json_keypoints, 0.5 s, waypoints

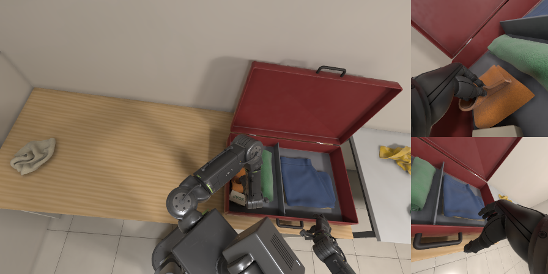R 484 -209 987, 10 2 -99, 98 16 10, 71, tips 13 -2 105, 18 81 105, 3 81 105, -11 81 102, -23 82 89. L 450 119 853, 13 12 -98, -71 -69 -18, 0, tips 13 -34 106, 18 -47 107, 1 -43 106, -11 -38 102, -23 -40 92. Base. Camera -13 129 1965, 38 26 -89, 74 -66 12
{"right": {"points": [471.6, -211.0, 1106.6, 439.6, -216.0, 982.5, 528.4, -201.8, 992.0], "thumb": [12.5, -2.4, 104.9], "index": [17.7, 80.7, 105.3], "middle": [3.4, 80.8, 105.3], "ring": [-10.8, 81.4, 102.3], "little": [-23.0, 82.1, 88.8]}, "left": {"points": [435.1, 104.0, 971.0, 443.1, 111.9, 851.1, 457.2, 125.6, 854.6], "thumb": [12.9, -34.2, 105.8], "index": [18.3, -46.6, 106.8], "middle": [0.9, -43.2, 106.4], "ring": [-10.7, -38.2, 102.4], "little": [-22.7, -40.1, 92.1]}, "base": [0.0, 0.0, 0.000]}

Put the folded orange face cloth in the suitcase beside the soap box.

{"right": {"points": [471.7, -210.9, 1106.7, 439.8, -216.0, 982.6, 528.4, -201.9, 992.1], "thumb": [12.7, -2.3, 104.9], "index": [17.7, 80.6, 104.6], "middle": [3.4, 81.5, 105.3], "ring": [-10.9, 80.7, 102.3], "little": [-23.1, 82.0, 88.9]}, "left": {"points": [427.3, 94.4, 958.3, 435.1, 101.4, 838.3, 449.3, 115.1, 841.7], "thumb": [17.0, -71.1, 86.1], "index": [15.4, -23.7, 96.0], "middle": [3.9, -32.4, 100.5], "ring": [-10.7, -38.6, 102.3]}, "base": [0.4, -0.4, 0.000]}
